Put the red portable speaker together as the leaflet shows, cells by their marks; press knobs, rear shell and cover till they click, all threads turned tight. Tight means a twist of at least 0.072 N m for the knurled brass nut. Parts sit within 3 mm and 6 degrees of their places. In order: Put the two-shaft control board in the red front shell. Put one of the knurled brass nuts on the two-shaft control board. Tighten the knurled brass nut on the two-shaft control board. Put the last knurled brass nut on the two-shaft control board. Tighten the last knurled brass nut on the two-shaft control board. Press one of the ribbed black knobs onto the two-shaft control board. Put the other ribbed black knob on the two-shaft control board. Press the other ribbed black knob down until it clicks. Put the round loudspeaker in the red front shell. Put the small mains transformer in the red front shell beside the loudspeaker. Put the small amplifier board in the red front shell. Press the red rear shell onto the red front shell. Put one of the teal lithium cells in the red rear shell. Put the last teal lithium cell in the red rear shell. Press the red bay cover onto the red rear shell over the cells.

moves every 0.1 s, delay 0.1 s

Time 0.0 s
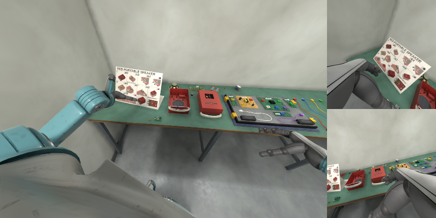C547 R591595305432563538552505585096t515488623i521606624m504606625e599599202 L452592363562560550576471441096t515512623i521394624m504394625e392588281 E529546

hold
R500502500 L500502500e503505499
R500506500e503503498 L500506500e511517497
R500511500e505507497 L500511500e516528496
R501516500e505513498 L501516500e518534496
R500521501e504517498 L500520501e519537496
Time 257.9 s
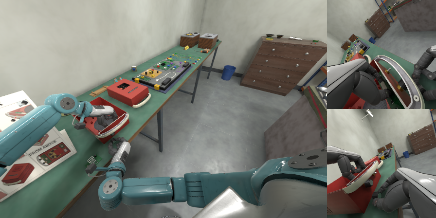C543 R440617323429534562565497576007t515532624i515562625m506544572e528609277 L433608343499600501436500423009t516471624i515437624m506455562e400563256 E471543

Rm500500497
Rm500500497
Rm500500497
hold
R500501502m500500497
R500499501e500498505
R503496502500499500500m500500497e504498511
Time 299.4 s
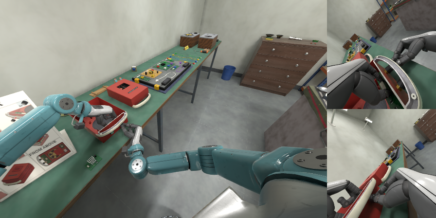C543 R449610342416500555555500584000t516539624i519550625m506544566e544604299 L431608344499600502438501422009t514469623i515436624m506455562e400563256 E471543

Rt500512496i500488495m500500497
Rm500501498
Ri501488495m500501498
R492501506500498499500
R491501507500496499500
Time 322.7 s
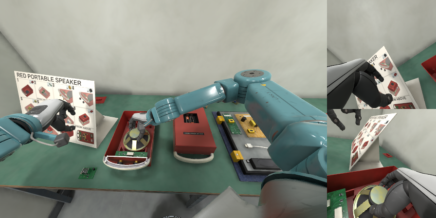C544 R467605326467591475440500580049t515515624i522578625m504579625e568548333 L419571317488591540526542413023t515480624i515427625m506457574e380560228 E471543

R501504500
R501504500
R500503500e499499500
R500504500e499499500
R501504500
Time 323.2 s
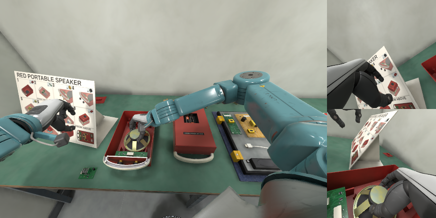C544 R467607326467591475440500580049t516515624i521578625m504579625e568549333 L419571317488591540526542413023t515480624i515427625m506457574e380560228 E471543

R501503500
hold
hold
hold
R500500500t501517497i500488498m500494499
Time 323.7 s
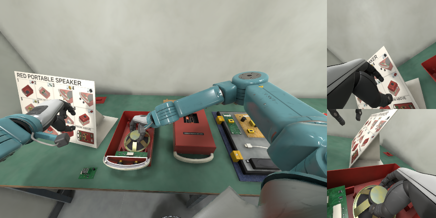C544 R467608326467591476440500580049t516515624i521578625m504579625e568549333 L419572317488591540526542413023t515480624i515427625m506457574e380560228 E471543

R500499500t500501500i500499500m500499500
R500497500t500499500i500501500m500501500
R500494500t500499500i500502500m500502500
R501486500t500499500i500502500m500502500
R501478500t500498500i500503500m500503500
R502468501t500492500i500507500m500507500
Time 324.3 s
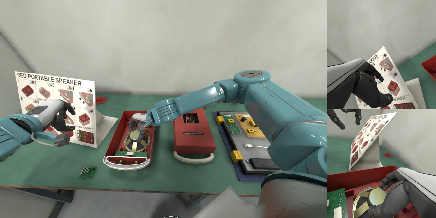C544 R467604326467591476440500580054t516512624i521581625m504581625e568548333 L419571317488591540526542413023t515480624i515427625m506457574e380560228 E471543

R504462502t499494500i500505500m500505500e506475500
R513466506501500498500t499496500
R523475511502500496500t499500500
R535486517502501495500
R543495521502501494500
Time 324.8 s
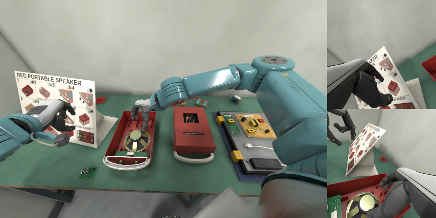C544 R474588330470593478440500580065t515507624i521586625m504586625e574537332 L419571317488591540526542413023t515480624i515427625m506457574e380560228 E471543

R547500523503501493500
R548502523503501492500e537495481
R548501523503501492500
R548501524503502492500
R548502524503502492500
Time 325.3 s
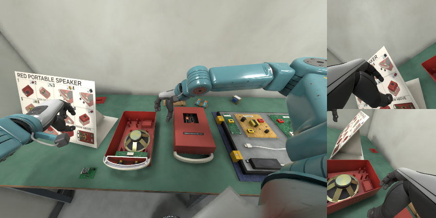C544 R502589344483597484443504582065t515507624i521586625m504586625e597536321 L419572317488591540526542413023t515480624i515427625m506457574e380561228 E471543

R548501524503501493500
R548500524503501493500
R549501524503502492500
R548501524503502492500
R548501523503501492500
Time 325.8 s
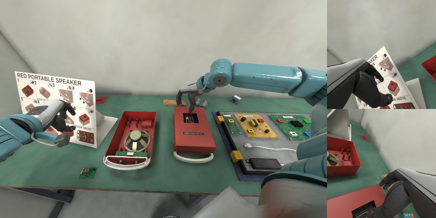C544 R526589356494599489446506584065t515507624i521586625m504586625e608538312 L419572317488591540526542413023t515480624i515427625m506457574e380561228 E471543

R548501523503501492500
R548502524503501492500
R548502524502502492500
R548501524502502492500
R548501524503501493500
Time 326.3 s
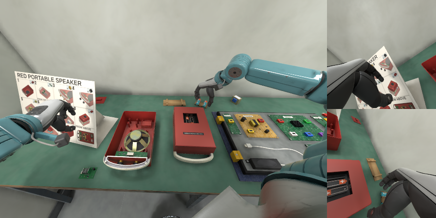C544 R552590369508599493449510585065t515507624i521586625m504586625e615539303 L419572317488591540526542413023t515480624i515427625m506457574e380561228 E471543

R548501523503501493500
R548501523503502492500
R548502524503502492500
R548502524503501492500
R548501524502501492500
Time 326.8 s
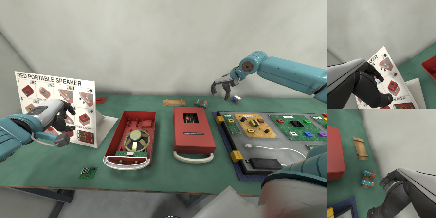C544 R579590382521598498452512587065t515507624i521586625m504586625e617540300 L419572317488591540526542413023t515480624i515427625m506457574e380561228 E471543

R547501524502502492500
R547502524503502492500
R548502523503501492500
R547502523503501492500
R541506520502501493500
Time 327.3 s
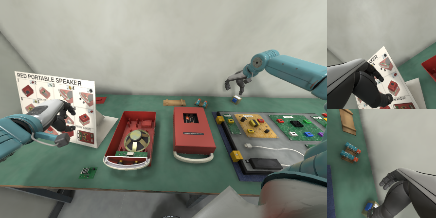C544 R605591395534594501456515589065t515507624i521586625m504586625e615540303 L419572317488591540526542413023t515480624i515427625m506457574e380561228 E471543

R534510516502501494500
R523515510
R513519505e496501507
R507516502e498500504
R503510501e499500502
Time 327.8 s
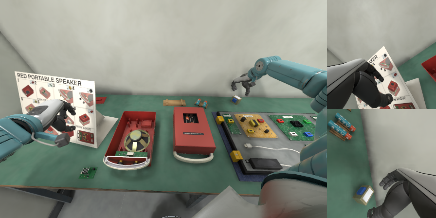C544 R619598401540592502458516589065t515507624i521586625m504586625e611541308 L419572317488591540526542413023t515480624i515427625m506457574e380561228 E471543

Re500500501
hold
hold
hold
R500504500t500498500i500502500m500502500
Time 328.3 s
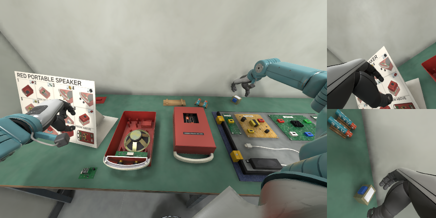C544 R619600401540592503458516590065t515507624i521586625m504586625e611540309 L419571317488591540526542413023t515480624i515427625m506457574e380560228 E471543

R500508500500499499500
R499514500
R499518500500499500500
R500518499
R500516500
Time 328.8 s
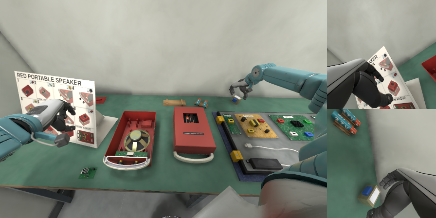C544 R619606401541591503457516589068t515505624i521588625m504588625e610541309 L419571317488591540526542413023t515480624i515427625m506457574e380560228 E471543

R499511500
R499506500
R500503500
R500501500
hold
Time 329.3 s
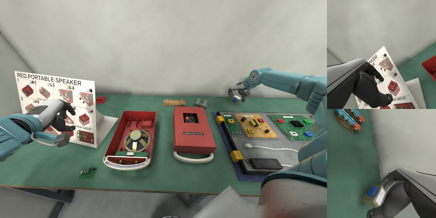C544 R619610401541591503457516589068t515505624i521588625m504588625e609542310 L419571317488591540526542413023t515480624i515427625m506457574e380560228 E471543

hold
Rt500502500i500497500m500497500
Rt500505500i500495500m500495500
Ri500495500m500495500
Rt500504500i500495500m500495500
Rt500504500i500495500m500495500
Rt500504500i500495500m500495500
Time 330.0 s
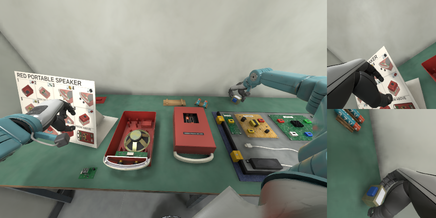C544 R619610401541591503457516589059t515510624i521583625m504583625e609542310 L419571317488591540526542413023t515480624i515427625m506457574e380560228 E471543

Rt500504500i500495500m500495500
Rt500504500i500495500m500495500
Rt500504500i500495500m500495500
Rt500504500i500501500m500501500
Rt500505499i500497499m500498499
